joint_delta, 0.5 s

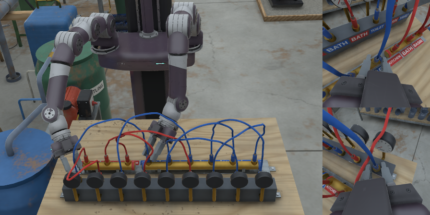R joints 10 72 1 64 80 31 -112, 713 -189 97, 60 41 -68, 57 -82 0, 30. L joints -4 54 17 92 131 34 -163, 586 55 69, 55 -46 -69, -64 -76 -1, 31. Torso joints 738. Base. Camera 1736 240 1084, -82 -9 -57, -8 100 -5

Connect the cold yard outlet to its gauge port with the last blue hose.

R509483512519517507474501 L504483514519514511479500 B500500500
